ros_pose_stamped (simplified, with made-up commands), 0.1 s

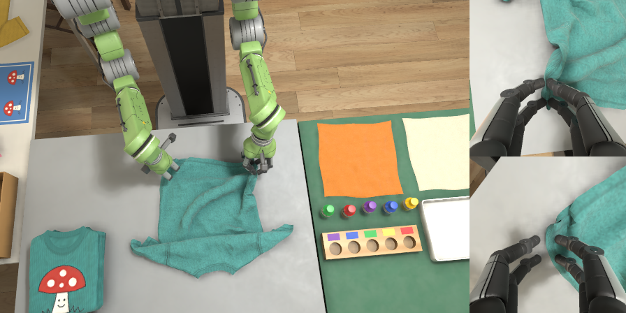R 367 -99 18, -6 7 -100, 68 73 1, 22, tips 18 -19 146, 18 19 146, -18 19 146, -18 -19 146. L 407 189 64, 24 -10 -96, -5 -99 9, 0, tips 19 4 148, 18 -11 148, -18 -8 148, -18 8 148. Base. Camera 739 90 1179, -32 3 -95, 10 100 0
right_pose: {position: {x: 0.3672, y: -0.0995, z: 0.0177}, orientation: {x: -0.364, y: -0.930, z: -0.020, w: 0.038}}
right_gripper: {position: 0.0219}
right_thumb: {thumb_x: 0.0181, thumb_y: -0.0191, thumb_z: 0.1464}
right_index: {index_x: 0.0184, index_y: 0.0189, index_z: 0.1465}
right_middle: {middle_x: -0.0184, middle_y: 0.0190, middle_z: 0.1461}
right_ring: {ring_x: -0.0184, ring_y: -0.0191, ring_z: 0.1464}
left_pose: {position: {x: 0.4066, y: 0.1891, z: 0.0642}, orientation: {x: 0.991, y: -0.020, z: 0.123, w: 0.048}}
left_gripper: {position: 0.0000}
left_thumb: {thumb_x: 0.0185, thumb_y: 0.0040, thumb_z: 0.1480}
left_index: {index_x: 0.0184, index_y: -0.0107, index_z: 0.1481}
left_middle: {middle_x: -0.0184, middle_y: -0.0078, middle_z: 0.1477}
left_ring: {ring_x: -0.0184, ring_y: 0.0077, ring_z: 0.1476}
base: {forward: 0.0000, left: 0.0000, turn_left: 0.000}

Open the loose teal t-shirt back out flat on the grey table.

right_pose: {position: {x: 0.3671, y: -0.0992, z: 0.0232}, orientation: {x: -0.356, y: -0.933, z: -0.024, w: 0.040}}
right_gripper: {position: 0.0221}
right_index: {index_x: 0.0184, index_y: 0.0190, index_z: 0.1464}
right_middle: {middle_x: -0.0184, middle_y: 0.0196, middle_z: 0.1463}
right_ring: {ring_x: -0.0184, ring_y: -0.0196, ring_z: 0.1465}
left_pose: {position: {x: 0.4069, y: 0.1891, z: 0.0642}, orientation: {x: 0.991, y: -0.020, z: 0.123, w: 0.048}}
left_thumb: {thumb_x: 0.0186, thumb_y: -0.0310, thumb_z: 0.1233}
left_index: {index_x: 0.0184, index_y: 0.0373, index_z: 0.1117}
left_middle: {middle_x: -0.0184, middle_y: 0.0375, middle_z: 0.1115}
left_ring: {ring_x: -0.0184, ring_y: -0.0376, ring_z: 0.1115}
base: {forward: 0.0001, left: 0.0000, turn_left: 0.000}
